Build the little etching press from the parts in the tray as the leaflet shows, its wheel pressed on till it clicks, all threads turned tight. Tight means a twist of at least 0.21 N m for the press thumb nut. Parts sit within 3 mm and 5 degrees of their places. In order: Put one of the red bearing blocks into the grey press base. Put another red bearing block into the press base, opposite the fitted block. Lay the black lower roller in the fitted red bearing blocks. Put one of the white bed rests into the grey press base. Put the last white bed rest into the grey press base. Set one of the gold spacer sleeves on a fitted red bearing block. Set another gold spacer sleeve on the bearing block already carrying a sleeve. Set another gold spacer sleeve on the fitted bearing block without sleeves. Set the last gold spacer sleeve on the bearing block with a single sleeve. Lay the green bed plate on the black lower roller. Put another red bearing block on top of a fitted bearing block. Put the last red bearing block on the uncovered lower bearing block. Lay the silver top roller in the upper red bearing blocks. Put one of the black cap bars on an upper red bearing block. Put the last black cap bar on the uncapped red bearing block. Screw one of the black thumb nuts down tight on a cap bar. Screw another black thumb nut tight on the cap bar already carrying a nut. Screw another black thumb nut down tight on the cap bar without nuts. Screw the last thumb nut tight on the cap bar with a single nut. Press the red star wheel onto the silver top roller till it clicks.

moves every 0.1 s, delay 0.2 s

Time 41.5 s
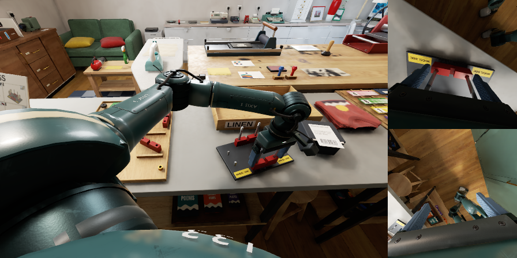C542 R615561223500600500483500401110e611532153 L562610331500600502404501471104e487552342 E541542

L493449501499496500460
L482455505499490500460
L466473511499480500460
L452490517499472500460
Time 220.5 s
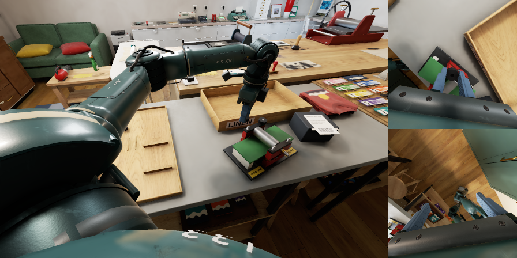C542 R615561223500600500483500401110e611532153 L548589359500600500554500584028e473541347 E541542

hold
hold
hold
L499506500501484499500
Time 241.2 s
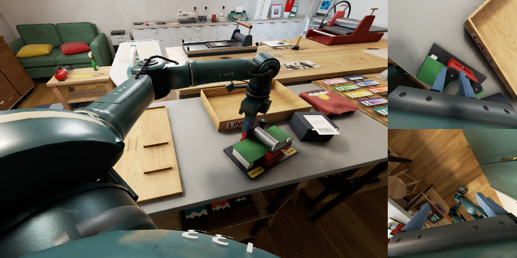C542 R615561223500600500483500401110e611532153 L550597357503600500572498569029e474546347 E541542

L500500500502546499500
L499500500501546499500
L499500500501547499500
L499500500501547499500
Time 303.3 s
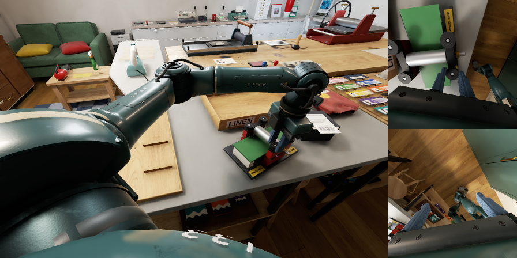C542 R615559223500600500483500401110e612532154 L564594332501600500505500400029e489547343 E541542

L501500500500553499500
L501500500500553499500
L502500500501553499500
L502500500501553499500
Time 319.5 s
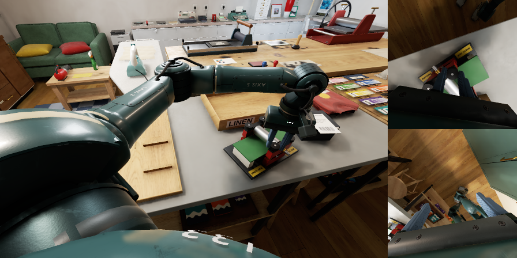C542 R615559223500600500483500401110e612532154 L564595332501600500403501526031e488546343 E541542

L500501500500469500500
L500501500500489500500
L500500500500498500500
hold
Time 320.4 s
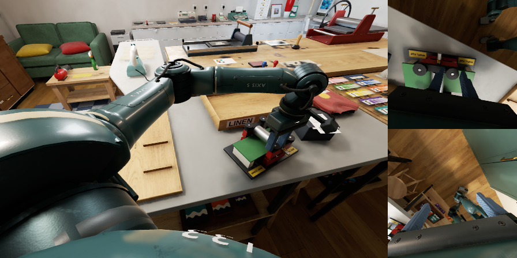C542 R615559223500600500483500401110e612532154 L564595332501600501408501460036e488547343 E541542

L500500500500503500500
L500500500500518500500
L500500500500533500490
L500500500500531500500
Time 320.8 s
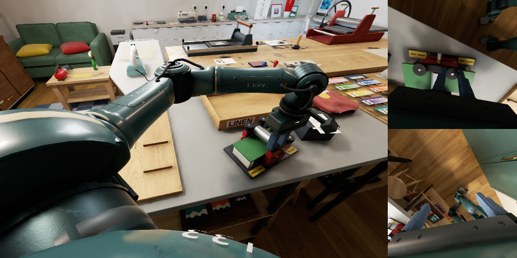C542 R615559223500600500483500401110e612532154 L564595332501600501408501462027e488547343 E541542

L500500500500495500500
hold
hold
hold
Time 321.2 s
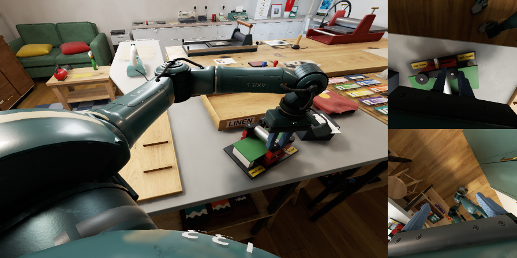C542 R615559223500600500483500401110e612532154 L564595332501600501401501486027e488546343 E541542

hold
L500500500500507500500
L500500500500514500500
L500500500500511500500
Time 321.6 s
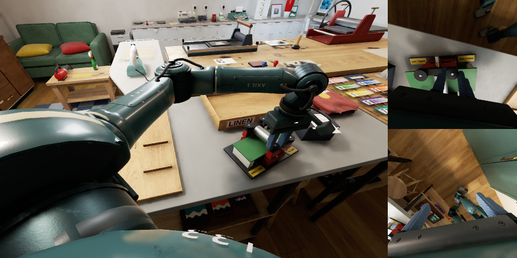C542 R615559223500600500483500401110e612532154 L564595332501600501402501481027e488546343 E541542

L500500500500505500500
hold
hold
L500500500500502500513
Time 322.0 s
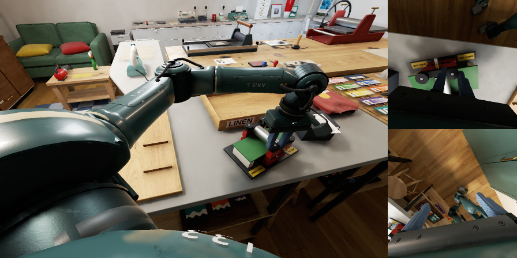C542 R615559223500600500483500401110e612532154 L564595332501600501400501492027e488546343 E541542

hold
hold
hold
L500492500
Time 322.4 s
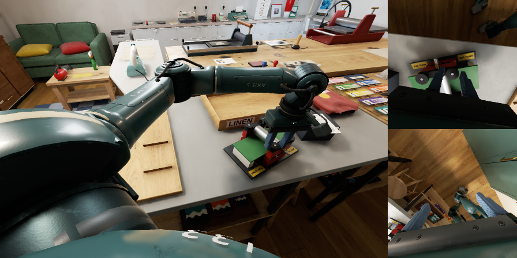C542 R615559223500600500483500401110e612532154 L564595332501600501400501493040e488546343 E541542

L499477500
L489469498500498500540
L471471497500495500540
L455481497499494501540
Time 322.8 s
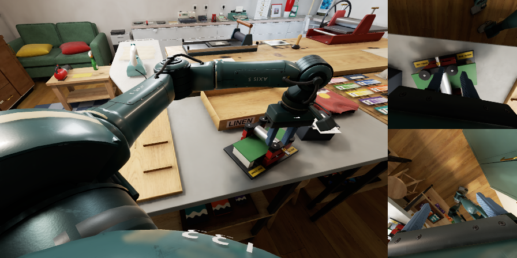C542 R615559223500600500483500401110e612532154 L563589332501600501400501493042e488544343 E541542

L446492497499493501500
L442501500500492501500
L441506504500491501500
L441508508499491501500
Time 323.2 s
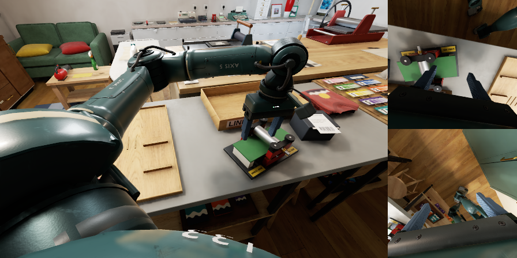C542 R615559223500600500483500401110e612532154 L544582331501600500401501484078e473541347 E541542

L442509511499491500500
L442511514500491500500
L442511514500491501500
L443510514500492501500
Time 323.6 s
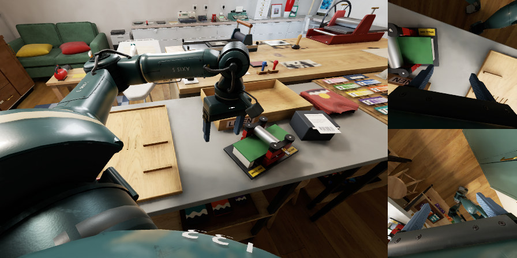C542 R615559223500600500483500401110e612532154 L519586335501600500404501471086e448543347 E541542

L443510514500492501500
L442510514500492501500
L442510514500492501500
L442510511500491501500
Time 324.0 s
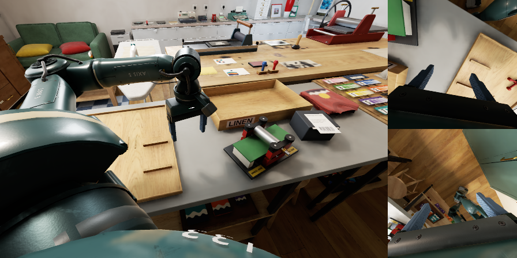C542 R615559223500600500483500401110e612532154 L494591341500600500409500459086e422543338 E541542

L442510505500491500500
L442510496500491500500e460489451
L444509486500491501500e466489448
L446509479501491501500e469488442
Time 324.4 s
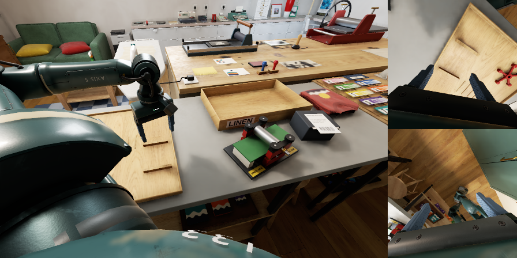C542 R615559223500600500483500401110e612532154 L470595345501600500415500448086e401539320 E541542

L448509473500492501500e473485437
L449509469500492500500e480487433
L449510468500491501500e486488431
L450509469500491501500e494488434
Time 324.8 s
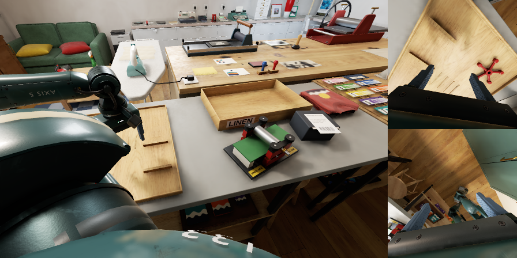C542 R615559223500600500483500401110e612532154 L447599336500600500422500437086e387533295 E541542

L450509469499492501500e500489436
L457507473499493500500e504492445
L467505479500495500500e509480466
L480503488500497501500e508471485
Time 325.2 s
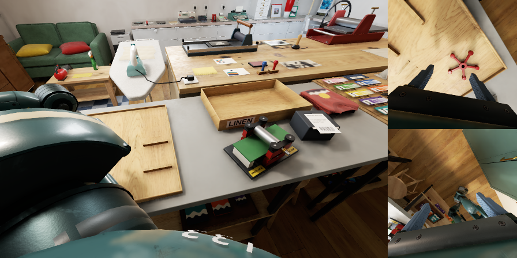C542 R615559223500600500483500401110e612532154 L426603323500600500431500428086e384528266 E541542

L491501495e505480498
hold
hold
hold
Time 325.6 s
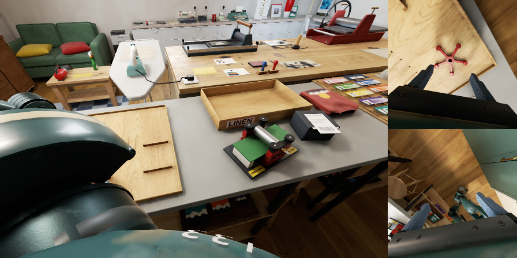C542 R615559223500600500483500401110e612532154 L419605318500600500433500425086e387520257 E541542

L502511495500499500500
L504521490501497500500
L504527491e500495511
L502527495e501488524
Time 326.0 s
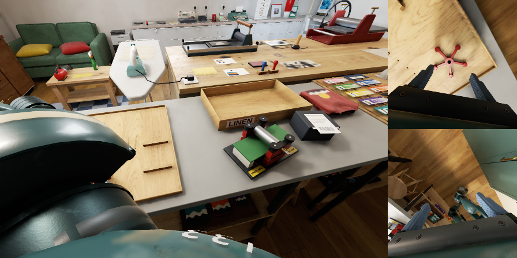C542 R615559223500600500483500401110e612532154 L419608317500600500434500424086e387520257 E541542

L500522498e501490524
L500515500e500496517
L500508500
hold
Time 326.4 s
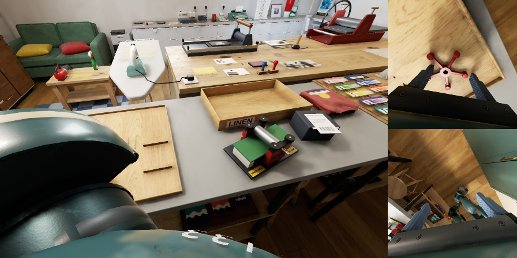C542 R615559223500600500483500401110e612532153 L420618315501600500436501423086e387517264 E541542

hold
L499501500499500501467
hold
hold
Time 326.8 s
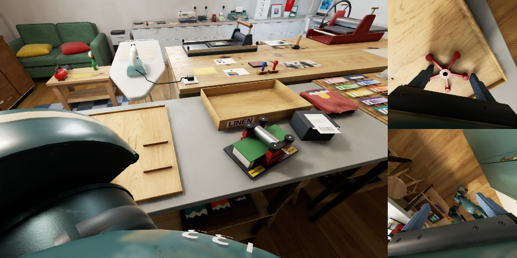C542 R615559223500600500483500401110e612532154 L420619315501600501436501423086e386517266 E541542

hold
hold
hold
L499501499
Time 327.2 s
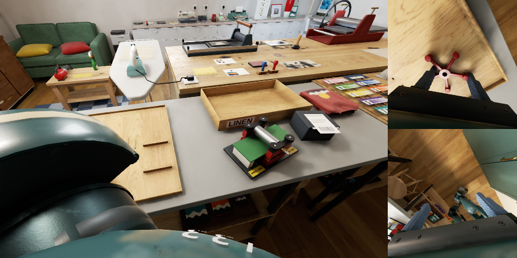C542 R615559223500600500483500401110e612532154 L421619315501600501436501423071e386517266 E541542

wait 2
R500500514500511500460 L499485499
R500500529500523500460 L501469500
R501501542500533500460 L509457505500500500500e507485482
R501501550500540499460 L518454512501498499500e507487493
R501500554500543499464 L531464521500495499500e502491520
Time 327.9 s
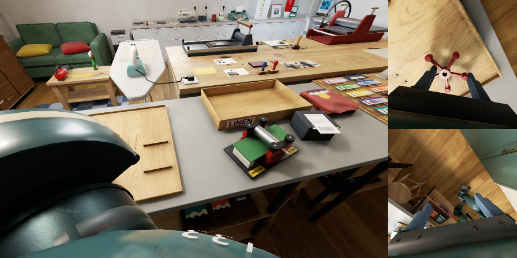C542 R615559229500600500467500406098e614530158 L421613315500600500436500423071e388513263 E541542

R501500555500544499500 L543478529500492499500e497502545
R501501556500545499500 L550488533500491499500e496512560
R501500555501545499500 L551491534501491499500e500519565
R501500554501544499500 L551493534501491500500
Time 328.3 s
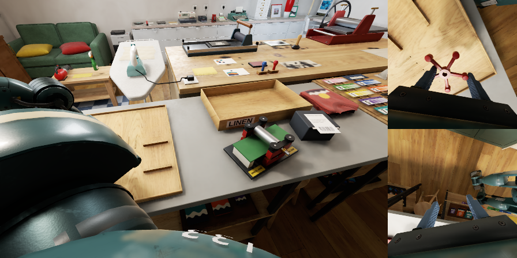C542 R616559252500600499418499442062e619520178 L432598323500600500441500419071e389510270 E541542

R501501554501544499500e494486551 L551493533501491500500
R501501555500544499500e490487552 L551494532500491499500
R500500555500545499500e487491553 L551494531500491499500
R500503553500545499500e484495552 L553493527500491499500
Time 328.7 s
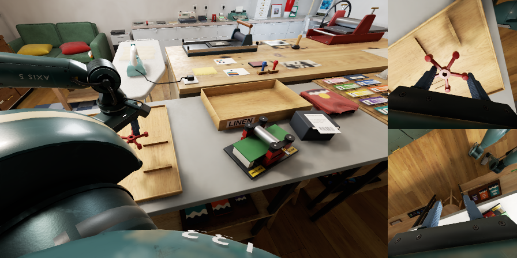C542 R616559275500600500400500505053e619514200 L454594337499600500452500412071e391520299 E541542

R501507551501544500500 L555493520500490500500
R501512546503542501500 L557493508500490500500
R500518540504539502500 L558492496501491500500e550540540
R501523533506536503500 L558492486501491500500e554530534
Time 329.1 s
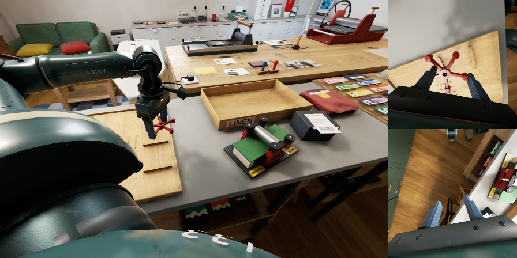C542 R616560298500600499424500565053e612511223 L476591348500600499465499406071e405539324 E541542

R501525528508533503500 L557493480500491499500e554519528
R501522521508526502500 L556493476500491499500e553506524
R500516514506518500500 L555492476500491500500e554491521
R500509507503509500500 L556491476500491500500e554479518
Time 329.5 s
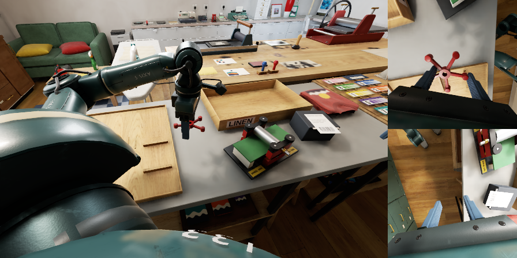C542 R616570313497600509469491595053e609517233 L501587343500600500478500402071e428553340 E541542

R501503502501503500500 L556491477500491499500e553476513
L555492477500491499500e556480507
L554492477500492499500e556483502
L555492477500492499500
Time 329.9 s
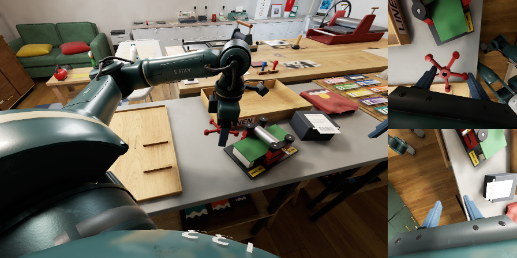C542 R616574317498599514485485598053e609519234 L524583333499600500491500400071e452546347 E541542

L554492477500491499500
Re500499500 L554491477500491499500e554483488
L551492478500492500500e550480484
L541493482500494499500
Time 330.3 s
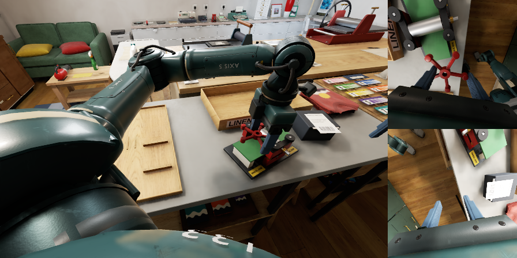C542 R616574317498599514485485598053e609518234 L547580323500600500505500400071e477540346 E541542

L529496487500496499500
L515498494500497499500
R499500500
hold
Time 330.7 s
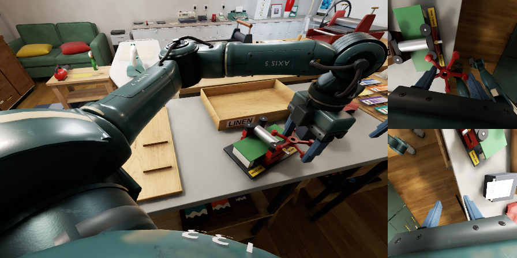C542 R616574317498599514485485598053e609518234 L565577315500600500514500401071e495535340 E541542

hold
hold
B500498502
B501496505
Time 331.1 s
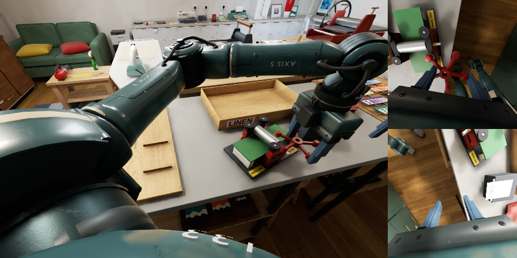C542 R616574317498599514485485598053e609518234 L566577314500600500515500401071e496535339 E541542

B502493510
B503489514
B504486518
B505483521
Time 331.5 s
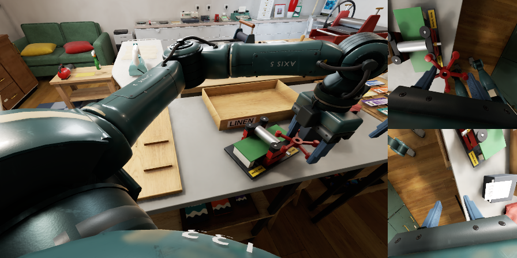C542 R616574317498599514485485598053e609518234 L566577314500600500515500401071e496535340 E541542

B505481524
B506478528
L500499500 B507475531
B508473535
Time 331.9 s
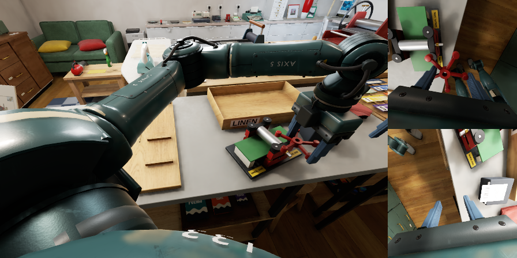C542 R616574317498599514485486598053e608518234 L566577314500600500515500401071e496535340 E541542

B509471537
B509469540
B510467542
B510466544
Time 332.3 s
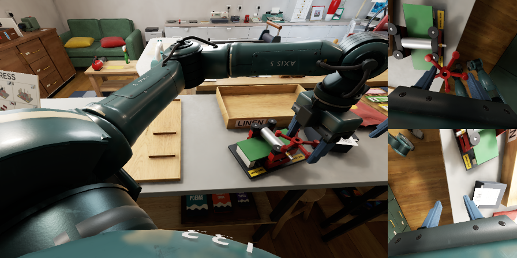C542 R616574317498599514485486598053e608518233 L566577314500600500515500401071e496535340 E541542

B511464546
B511463548
B512462549
B512462550
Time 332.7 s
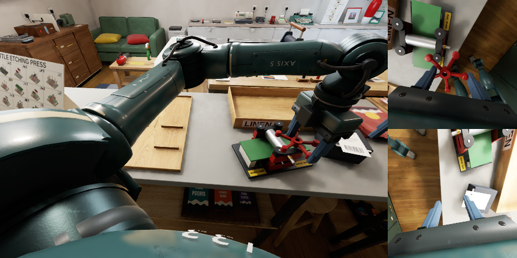C542 R616574317498599514485486598053e607518233 L566577314500600500515500401071e496535340 E541542

B512461550
B512461550
B512461550
B512461550
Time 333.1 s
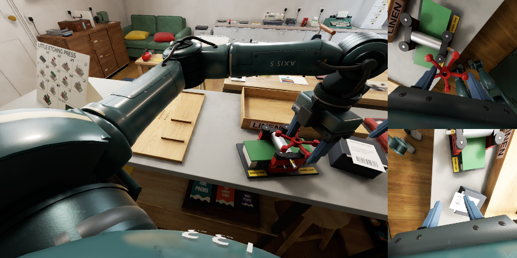C542 R616574317498599514485486598053e607518233 L566577314500600500515500401071e496535340 E541542

B512461550
B511462549
B511464547
L500500500 B511465545
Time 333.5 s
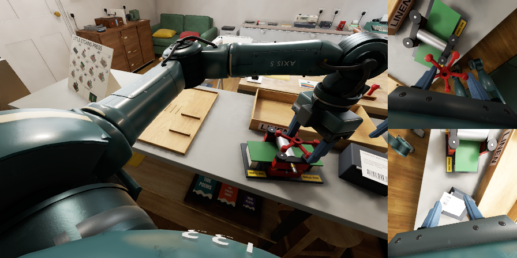C542 R616574317498599514485486598053e607518233 L566577314500600500515500401071e496535340 E541542

B510466543
B509468541
B509470539
B508472536
